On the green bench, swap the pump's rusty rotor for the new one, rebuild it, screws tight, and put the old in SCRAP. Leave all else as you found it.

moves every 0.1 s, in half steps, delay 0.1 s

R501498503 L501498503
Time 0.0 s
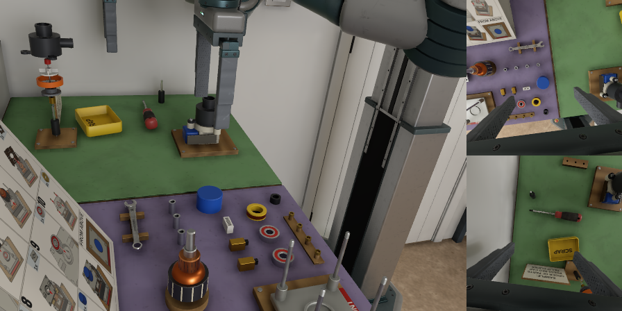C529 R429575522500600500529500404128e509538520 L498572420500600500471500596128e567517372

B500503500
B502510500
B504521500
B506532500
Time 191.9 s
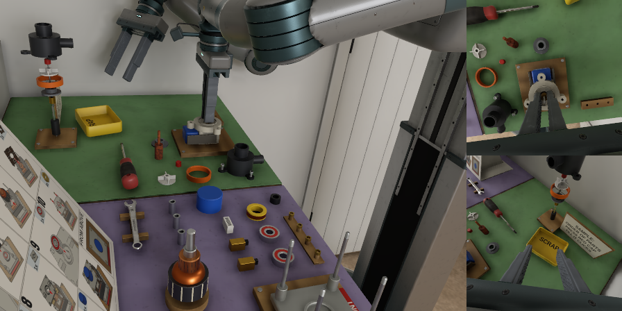C529 R436592509466578448416500555053e533580556 L496606486500600500470500596012e524530406

hold
hold
L503486497
L503468497
L499448497500500500510
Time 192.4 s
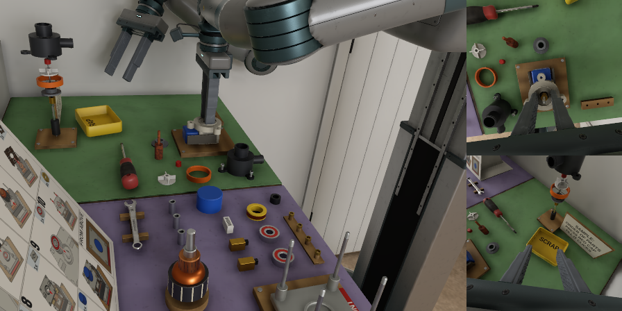C529 R436592509466578448416500555053e533580556 L497606486500600500470500596027e524530406

L491434496e486458498
L467438491
L433456483
R503496499 L404490475
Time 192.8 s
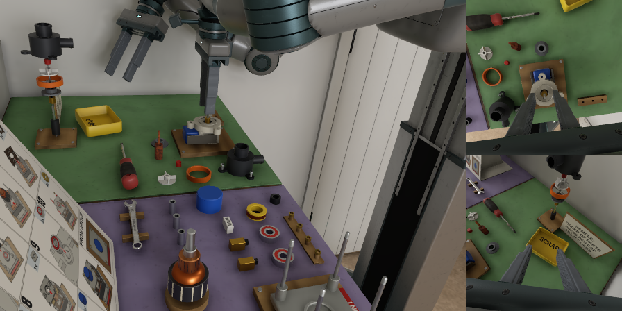C529 R436592509466578448416500555053e533580556 L495598486500600500471500596037e522524405

L386526472
L391560471
L407586474
L431590480499500502500
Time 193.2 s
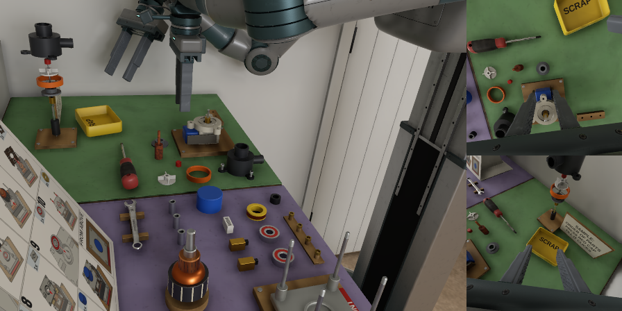C529 R436592509466578448416500555053e533580556 L479599482501600500470500596037e521523409

L454578485
L472554488e507520535
L488532493
hold
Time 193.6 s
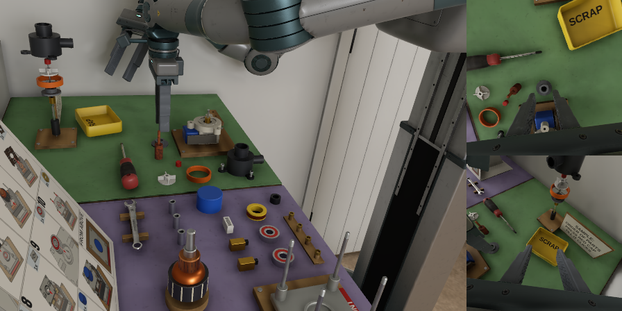C529 R436592509466578448416500555053e533580556 L469612480501600500470501596037e523528416

L501504498
hold
hold
hold
L502512501
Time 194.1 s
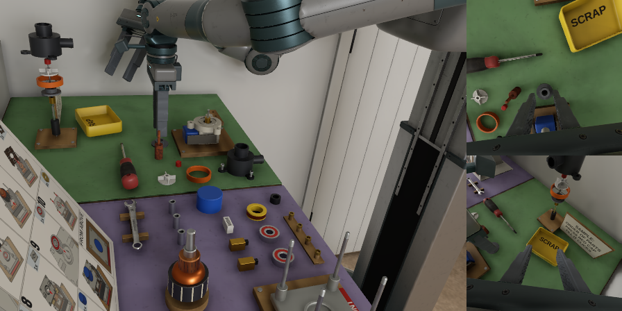C529 R436592509466578448416500555053e533580556 L468614479500600500470500596037e523529417

L502526501
L502534501
L503534499
L503528499
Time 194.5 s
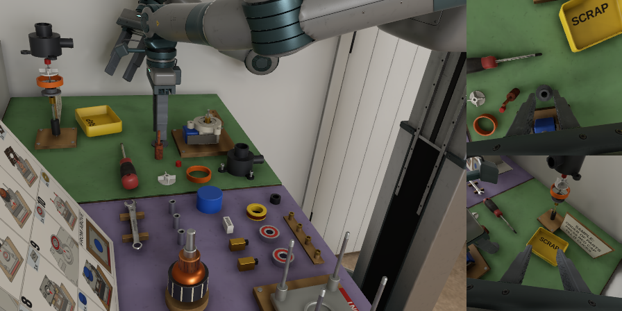C529 R436592509466578448416500555053e533580556 L468617480500600500470500596037e524530418

L503522499
hold
L503506499
hold
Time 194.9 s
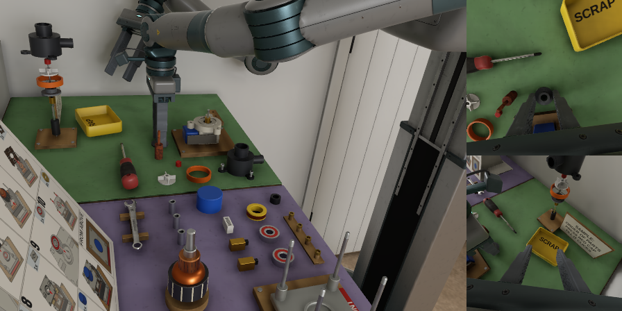C529 R436592509466578448416500555053e533580556 L468621480500600500470500596037e525533420

hold
L503498499500500500462
hold
hold
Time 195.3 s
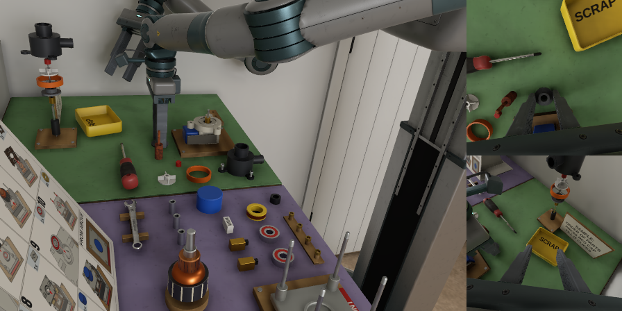C529 R436592509466578448416500555053e533580556 L468622480500600500470500596036e525533420

hold
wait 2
L505484498
L505470498
L513448501
